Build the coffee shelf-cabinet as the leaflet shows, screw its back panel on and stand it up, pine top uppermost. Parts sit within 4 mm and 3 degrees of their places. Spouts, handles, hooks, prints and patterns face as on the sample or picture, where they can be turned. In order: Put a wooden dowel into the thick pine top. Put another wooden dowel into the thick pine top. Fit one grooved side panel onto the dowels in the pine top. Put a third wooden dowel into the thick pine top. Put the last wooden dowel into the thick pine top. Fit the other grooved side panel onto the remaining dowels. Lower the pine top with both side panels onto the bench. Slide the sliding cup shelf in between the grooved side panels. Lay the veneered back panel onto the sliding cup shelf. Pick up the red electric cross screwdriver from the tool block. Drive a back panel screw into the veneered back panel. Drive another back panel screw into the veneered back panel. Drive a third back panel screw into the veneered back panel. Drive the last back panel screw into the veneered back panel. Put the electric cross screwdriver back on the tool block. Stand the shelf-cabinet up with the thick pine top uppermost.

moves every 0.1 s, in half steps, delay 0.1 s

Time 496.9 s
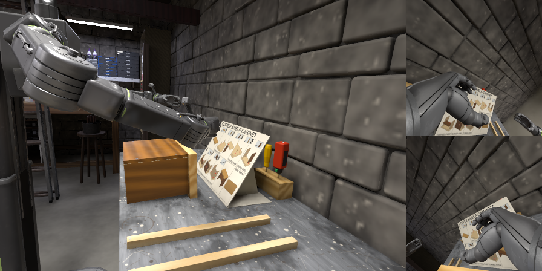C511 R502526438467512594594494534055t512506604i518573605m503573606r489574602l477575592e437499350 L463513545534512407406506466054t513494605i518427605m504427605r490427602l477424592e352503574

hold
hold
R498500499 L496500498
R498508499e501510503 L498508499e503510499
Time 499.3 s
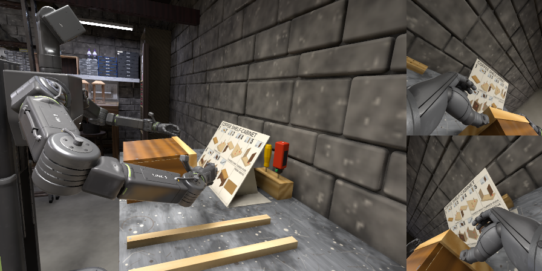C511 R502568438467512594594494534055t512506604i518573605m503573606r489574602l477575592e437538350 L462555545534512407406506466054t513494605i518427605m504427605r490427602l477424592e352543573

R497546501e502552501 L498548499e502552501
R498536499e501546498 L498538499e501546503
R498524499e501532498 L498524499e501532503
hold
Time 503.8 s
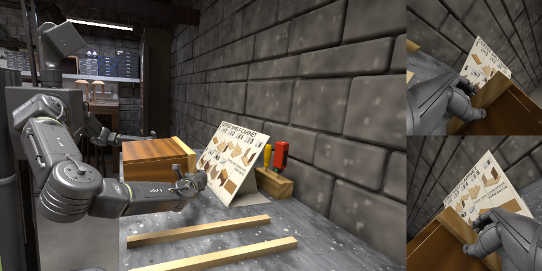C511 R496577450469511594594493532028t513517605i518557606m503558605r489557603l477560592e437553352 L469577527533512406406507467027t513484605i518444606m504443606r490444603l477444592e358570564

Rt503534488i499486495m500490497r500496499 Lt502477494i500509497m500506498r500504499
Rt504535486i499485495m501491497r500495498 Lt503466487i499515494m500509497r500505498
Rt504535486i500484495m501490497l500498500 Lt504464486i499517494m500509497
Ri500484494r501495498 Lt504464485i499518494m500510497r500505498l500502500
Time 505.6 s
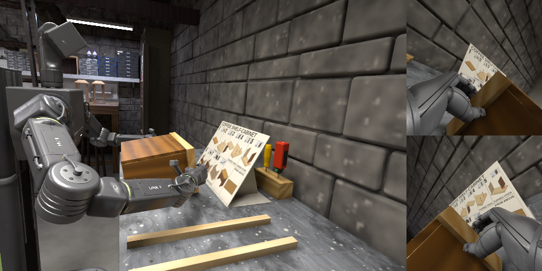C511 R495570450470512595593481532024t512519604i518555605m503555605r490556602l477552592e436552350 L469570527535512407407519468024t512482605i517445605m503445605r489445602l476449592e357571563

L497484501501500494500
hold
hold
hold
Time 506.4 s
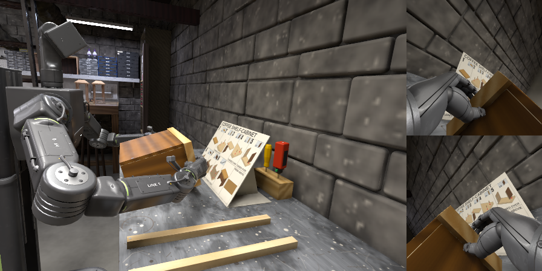C511 R494564450471512595590469531024t512519604i518555605m503555605r489556602l477552592e435553350 L468563527536512408410531469024t512482605i517445605m503445605r489445602l476449592e357573562

R480444494514500464500 L481446493512500464500
R479448496512500464500 L480448492512500464500
R478450495512500464500 L480452492512500464500
R478454495512500464500i499484495m500490496r500497499 L478454491512500464500
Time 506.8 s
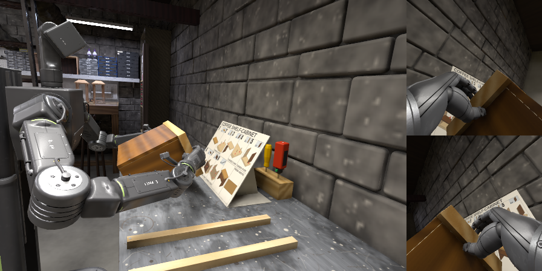C511 R492555449474511596581449528024t513519605i518555605m503555605r490555602l477552592e433554349 L465555526539511408419551472024t514482605i517445605m503446605r490446602l476449592e357576559

R476456494515500463500 L478456491512502464500
R476458494515500463500 L478458491512502464500
R474462493515500463500 L478462491511500461500
R474464493512500464500 L476464490511500461500t501464485m501509497r500502500
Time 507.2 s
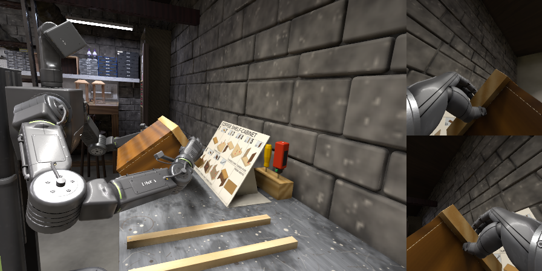C511 R488548447476509597568430523024t514519604i516556605m503555605r489554602l477552592e431557349 L462547525540510409432569477023t515482605i517445605m503446604r490446602l476449592e358581554

R474468493512500464500 L474470489511500461500e516524470
R473470495512500464500 L474472489512500464500
R473474495512500464500t500534486i501483494 L476474490512500464500t499465485r500503499
R473474495513498462500 L476474490512500464500
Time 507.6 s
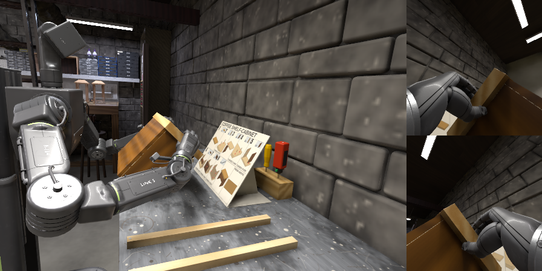C511 R485543446478507597551416518024t516519604i516556605m503554605r489553601l477552592e430559350 L458543523542507410449584483023t516482605i517445606m504446605r490447602l476449592e360585549

R473474495513498462500 L476474490513502462500
R473476495515498463500 L476476490513502462500t497465485i500520492
R473478495512500464500t497534486m501491496r500500501 L474478489513500462500
R471482494512500464500 L472482488511500461500t496465485m500510496
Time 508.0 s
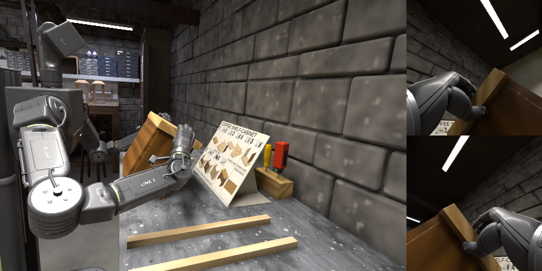C511 R480538445478504598531405511024t516519604i517556605m503554605r489553601l477552592e430561351 L454538522543505410468594490023t516481605i518444606m504446605r489447602l476449592e363587545

R470484493512500464500 L471484487512500464500
R468486492514500464500i500485495r501496499 L471486487512502464500i498517493m500509496e514506482
R469488490512500468500i499490496m501492496 L470488489510502467500t503461485i498511496m500507497r501503500
R469494490509498475500t511538486i499495498 L469494490508502472500t511459486i499507498m500506498r501504499
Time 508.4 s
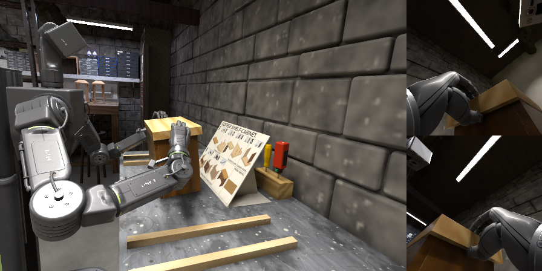C511 R476536443480501598510401503024t503514604i518548604m503553604r490557603l477552592e429564352 L450536520544502410489599497023t502487604i518453603m504448604r490444602l476449592e366590541

R474500493505498482500t514539486m500493497 L474502493505502482500t515459486i500506498r500506498
R482506495t513539486 L480508494
R488514498i500492498m500494498r499497499 L488514496502500496500i499510496m500505498r500502499
R491520500501500498500t504537486i500489497 L493518496501500498500i499512495r500500501
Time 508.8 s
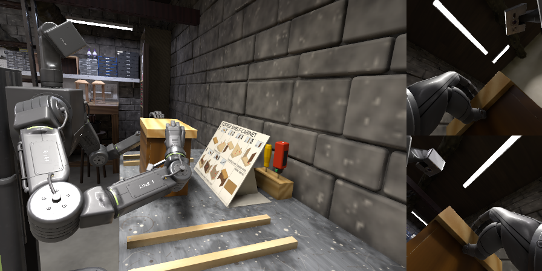C511 R473537442479500598500400500024t514516604i517553605m503553604r490553602l477552592e428565353 L446538519544500410499600500024t514485605i518448605m504448604r490448601l476449592e366591538

R493522501i500488496 L495520497t502461485i499514495
R493522501m500493497 L495520497m500506497
L495514497r500503499
Rt504536485i499487495m500491496
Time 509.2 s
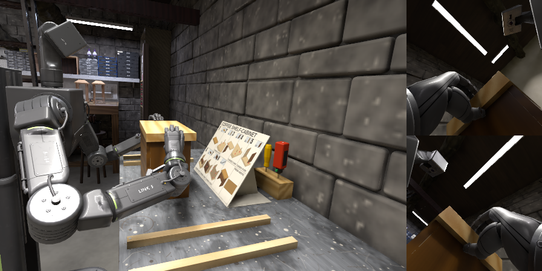C511 R472541442479500598499400500024t512518604i518555605m503555605r489555602l477552592e427566353 L446541519544500410500600500024t512482605i518446606m504445605r490445603l476449592e365592537

R496506503t504534486i499485494 Li499519493m500512496r501507498
hold
L499504497
R496506503t503525492i500487496m501491496r501496499 L499506497t503474492i500515495m501510496r500505498
R497504501t501509498i500495499m500497499r500498500 L499504497t501491498i500505499m500503499r500502500
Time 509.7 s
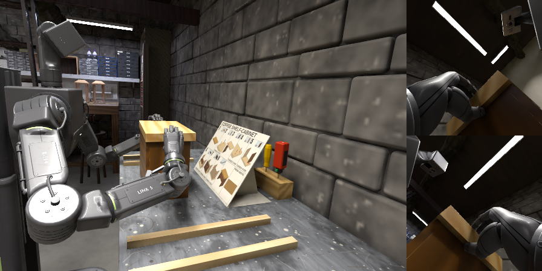C511 R472541442479500598499400499024t512520604i518557605m503557605r489557603l477552592e427567353 L445541519544499410501600500024t512481605i517444606m503444606r490444603l476449592e365592536

R498500499t500499500i500501500m500500501r500501500l500501500 L498500499t500501500i500499500m500499500r500499500l500499500
Rt500498500m500501500l500502500 Lt500502500i500499500m500499500r500499500l500498500
Rt500498500i500501500m500501500r500502500l500503500 Lt500502500i500499500m500499500r500498500l500497500
Rt500498500i500502500m500502500r500502500l500503500 Lt500502500i500498500m500498500r500498500l500497500
Rt500495500i500505500m500505500r500506500l500507500 Lt500504500i500495500m500495500r500495500l500493500
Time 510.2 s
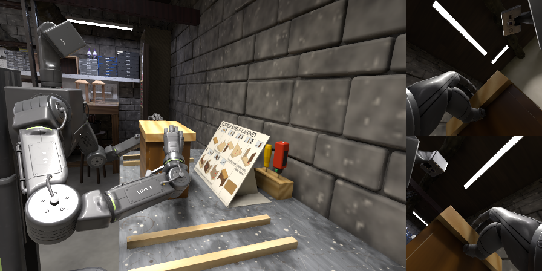C511 R472541441479500598499400500029t512517604i518559605m503559606r489559603l477554592e427566353 L445541519544500410500600500029t512483605i517441606m503441606r489441603l476447592e364592536

Rt501492500i500511500m500510500r500510499l499515500 Lt501507499i500490499m500490499r500491499l500487500
R498500499t501488500i500515500m501514500r501513499l500520500 L496498503t501511499i500487499m500486499r500490499l499481500
R500498487i500511500r501511499 L491498513t501510500i500488500m500488500r500489499l500485500
R504498471 L485498528m501493500r500492500l501492500
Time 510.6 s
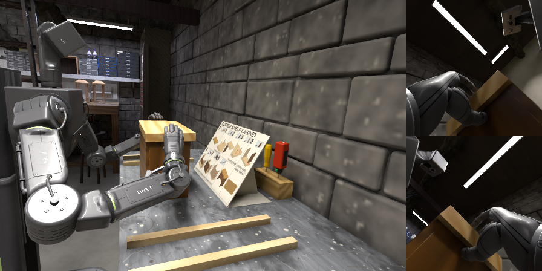C511 R472542441479500598499400500051t513507604i518572606m503571606r489570602l476572592e427566353 L445541519544500410500600500049t512492604i517430605m503429605r489432602l476430592e364592536

R507498456r500503500 L479498541i501497500r500495500
R509496448 L475496548l501498499e485490524
R510492442 L472492553e485488528
R510486438 L470488557e486484531
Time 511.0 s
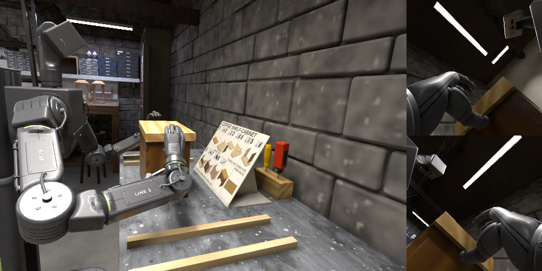C511 R474541434479500598499400500058t513504604i518575605m503574606r489575602l477576591e426564350 L442541526544500410500600500059t513497605i518425606m504425605r489425602l477426592e362591539

R513482432e489478478 L468482562t500499500e488484532
R514476430 L467478564
R512478438 L470478557
R507480452 L477480544
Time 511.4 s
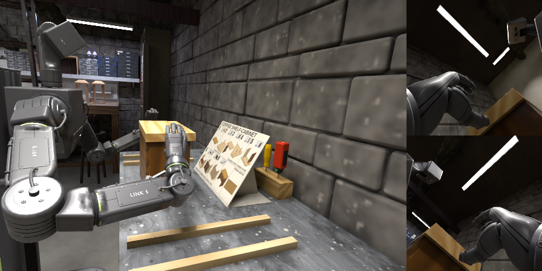C511 R476538422479500598499400500058t513503604i518575605m503574606r489575602l477576591e424559346 L437538537544500410500600500058t513496605i518425605m504425605r489425602l478427592e360588544

R504488471 L483488527
R500494487
L496498503
hold
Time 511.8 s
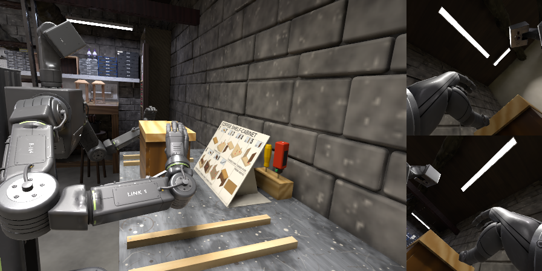C511 R477537417479500598499400500058t513503604i518575605m503574606r489575602l477576591e423557344 L434536541544500410500600500058t513496605i518425605m504425605r489425602l478427592e359587547

hold
hold
hold
hold
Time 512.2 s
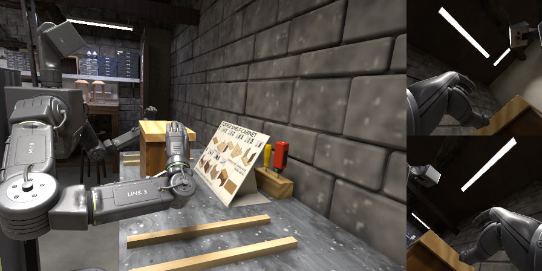C511 R477537417479500598499400500058t513503604i518575605m503574606r489575602l477576591e423557344 L434536541544500410500600500058t513496605i518425605m504425605r489425602l478427592e359587547

hold
hold
hold
hold
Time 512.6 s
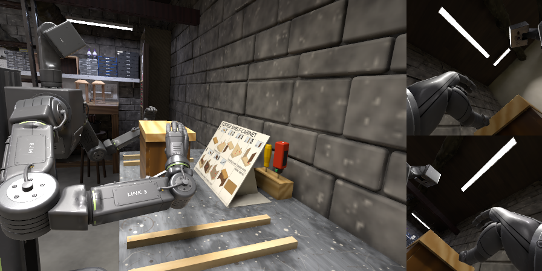C511 R477537417479500598499400500058t513503604i518575605m503574606r489575602l477576591e423557344 L434536541544500410500600500058t513496605i518425605m504425605r489425602l478427592e359587547

done
